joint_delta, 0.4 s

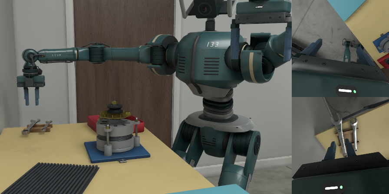R joints 90 73 -92 49 -88 88 110, 429 -658 117, 1 0 -100, -73 69 -1, 30. L joints 141 52 -123 83 -62 104 -154, 455 352 356, 0 0 -100, 0 -100 0, 110. Torso joints 356. Base. Camera 1206 612 381, -77 -61 -17, -62 78 1

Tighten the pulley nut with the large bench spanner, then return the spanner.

R475490498494511476503505 L500499500499500500500500 B500500500
